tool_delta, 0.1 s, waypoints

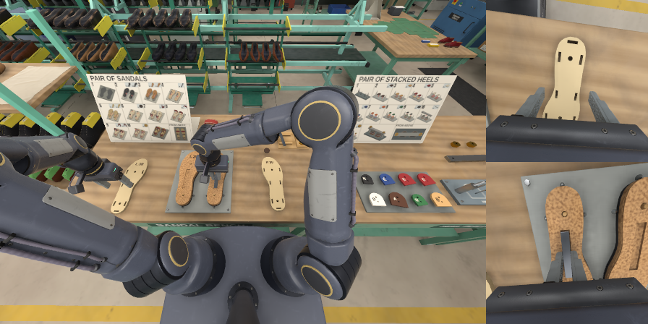R -107 577 315, 0 100 0, -100 0 1, 13. L -481 568 276, 1 100 0, -100 1 -3, 76. Base. Head 0 56. Camera 626, 0 83 56, 100 0 0

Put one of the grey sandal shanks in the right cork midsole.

R500500504501501500487 L500501500500499499500 B500500500 E499499
